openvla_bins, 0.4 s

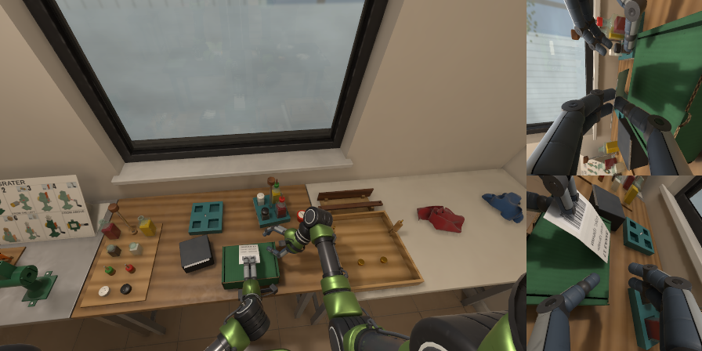R 23 259 891, -77 19 61, -15 -98 12, 39, tips 0 -29 146, 12 28 146, -12 27 146. L -49 315 818, -10 -54 84, 3 84 54, 0, tips 0 7 146, 12 -6 147, -12 -7 146. Base. Camera 971, 0 -68 -74

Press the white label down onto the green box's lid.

117 130 128 128 129 124 78 128 128 128 128 128 128 128 128 128 129 143 138 115 129 127 1 128 128 128 128 128 128 128 128 128 128 128 128
